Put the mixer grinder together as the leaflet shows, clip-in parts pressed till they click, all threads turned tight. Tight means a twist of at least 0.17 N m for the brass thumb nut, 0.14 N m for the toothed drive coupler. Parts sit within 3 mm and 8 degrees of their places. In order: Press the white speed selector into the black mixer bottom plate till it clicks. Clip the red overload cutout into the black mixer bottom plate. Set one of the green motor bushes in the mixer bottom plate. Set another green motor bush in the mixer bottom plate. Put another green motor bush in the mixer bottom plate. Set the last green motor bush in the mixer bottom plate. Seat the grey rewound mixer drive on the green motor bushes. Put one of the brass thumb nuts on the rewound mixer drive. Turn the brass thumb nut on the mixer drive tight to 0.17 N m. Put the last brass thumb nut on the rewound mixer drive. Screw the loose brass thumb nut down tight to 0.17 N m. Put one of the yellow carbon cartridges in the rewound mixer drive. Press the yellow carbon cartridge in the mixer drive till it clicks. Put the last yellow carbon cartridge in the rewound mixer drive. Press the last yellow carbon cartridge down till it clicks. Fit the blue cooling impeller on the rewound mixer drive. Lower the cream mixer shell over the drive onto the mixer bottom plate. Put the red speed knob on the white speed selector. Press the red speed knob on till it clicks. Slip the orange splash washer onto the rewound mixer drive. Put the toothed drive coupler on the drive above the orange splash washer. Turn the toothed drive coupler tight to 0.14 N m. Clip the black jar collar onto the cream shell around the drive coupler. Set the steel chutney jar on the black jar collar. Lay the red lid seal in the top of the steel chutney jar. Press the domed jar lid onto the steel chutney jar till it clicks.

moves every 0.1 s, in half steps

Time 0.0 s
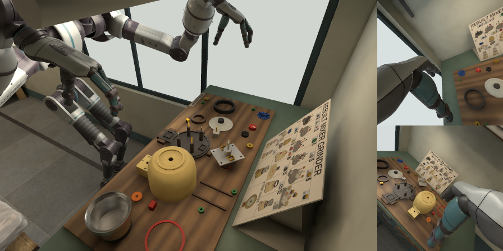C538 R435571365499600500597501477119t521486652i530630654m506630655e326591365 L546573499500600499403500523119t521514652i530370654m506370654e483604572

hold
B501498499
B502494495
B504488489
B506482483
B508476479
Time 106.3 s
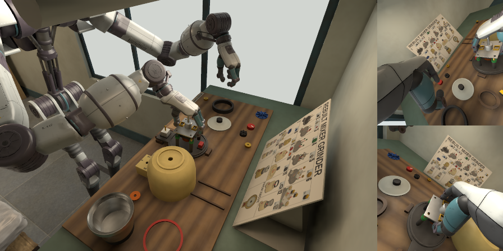C538 R495630411504600496590495457058t522521652i533601654m508596654e382598351 L539605461500600500449500586013t524465633i526418636m509445592e465607560

R494498503
R497498501
R498500499
R498504499
hold
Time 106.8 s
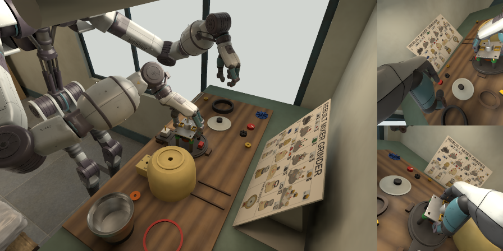C538 R495631411505600497590494457056t522521652i533601654m508595654e380599351 L538605461500600500449500586013t524465633i526418636m509445592e465607560

hold
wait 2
R500494500
R500488500
R500484500
R500478500
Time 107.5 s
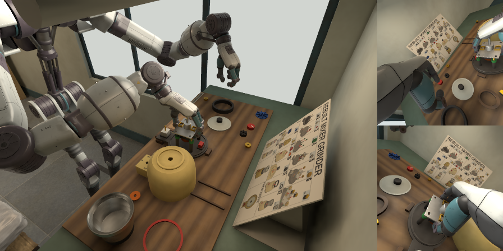C538 R495631411504600497590495457057t522521652i533601654m508596654e380599351 L539606461500600500449500586013t524465633i526418636m509445592e465608560

Re505490496
R499486502
hold
hold
hold
R504496500501500503500
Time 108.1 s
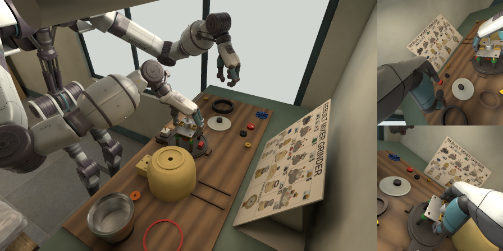C538 R495629411505600497590494457057t522521652i533601654m508596654e381598351 L539605461500600500449500586013t524465633i526418636m509445592e465608560

R509498500500500504500
R506498501500500504500
R502496501
hold
hold
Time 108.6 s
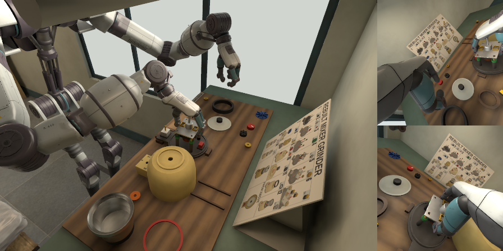C538 R496631411502600497590497457057t522521652i533601654m508596654e382598352 L539606461500600500449500586013t524465633i526418636m509445592e465608560

hold
R499494502
R500496500500502500500
R500498500
hold
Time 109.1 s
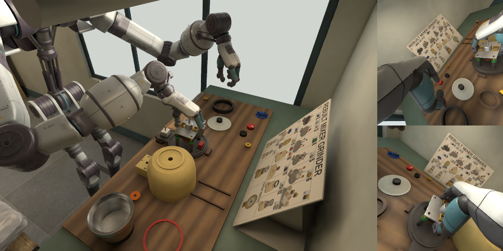C538 R496631411502600497590497456057t522521652i533601654m508596654e382598352 L539605461500600500449500586013t524465633i526418636m509445592e465608560

R499500502
R497502501
hold
hold
hold
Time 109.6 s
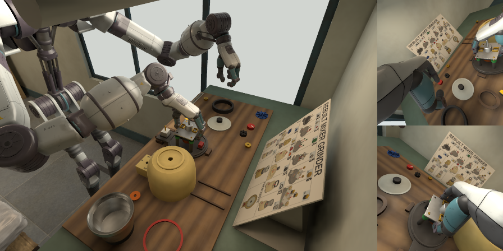C538 R496633411502600497590497456057t522521652i533601654m508596654e382599352 L539605461500600500449500586013t524465633i526418636m509445592e465608560

R499492502
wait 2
R499498502
R499504502
R497508501e498500499
R497506501e497500496
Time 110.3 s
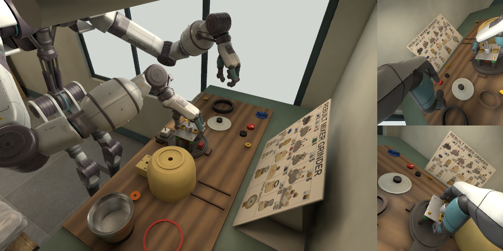C538 R496635411502600497590497456057t522521652i533601654m508596654e382599352 L538606461500600500449500586013t524465633i526418636m509445592e465608560

R498504499e498500499
R497502501e498502499
Re500498500
hold
hold
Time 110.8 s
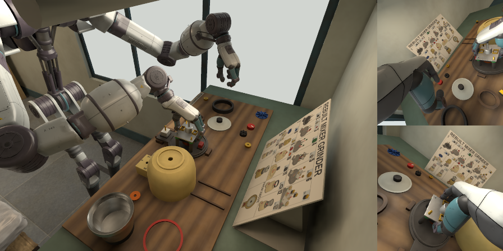C538 R496636411502600497590496456056t522521652i533601654m508596654e381599352 L538605461500600500449500586013t524465633i526418636m509445592e465607560

hold
R500496500500502500500
R503494499499504502500
R504494500499506502500
R504494500502508501500
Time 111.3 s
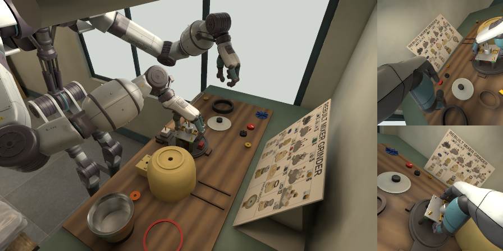C538 R496636411502600496588496454056t521521652i533600654m508595654e382600353 L538605461500600500449500586013t524465633i526418636m509445592e465608560

R503494502502508501500
R502494501500506500500
R502494501500506500500
R502494501500506500500
R499496502498504499500
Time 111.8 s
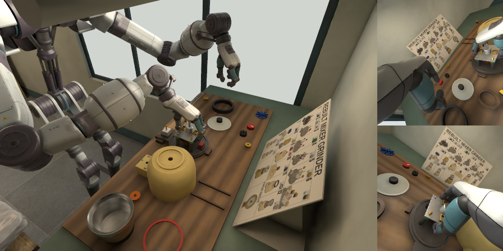C538 R497636411502600496586496449056t520521652i533600654m509596654e383600354 L538605461500600500449500586013t524465633i526418636m509445592e465608560

R496496503497502496500
R494496503497500496500
R494498503497500496500
R494498503497500496500
Rt503511500i499492500m501494499
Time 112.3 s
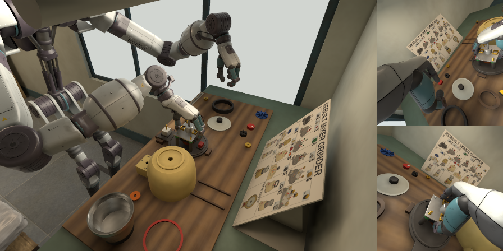C538 R496636412505600494586493450056t521522652i534601654m509596654e382601354 L538605461500600500449500586013t524465633i526418636m509445592e465608560

hold
hold
hold
hold
hold
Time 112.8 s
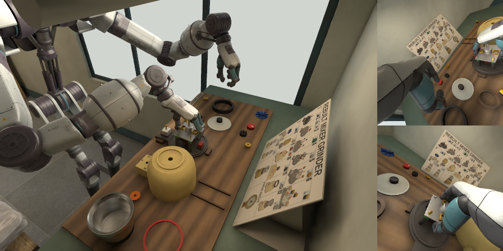C538 R496636412505600494586493450057t521522653i534601654m510596654e382601354 L538606461500600500449500586013t524465633i526418636m509445592e465608560

hold
R500496500
R501494498
R504494497499502497500
R506494497499504497500
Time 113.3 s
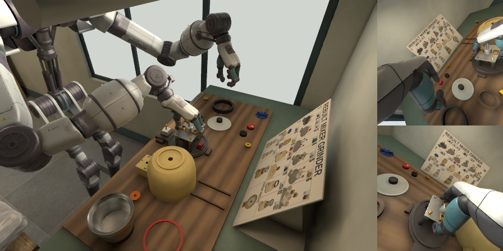C538 R496635411505600494586493449057t522521653i534600655m510595654e382601354 L538605461500600500449500586013t524465633i526418636m509445592e465608560

hold
hold
R500494500500502500500t502514498m499495498
R497492501
R496494503500504500500
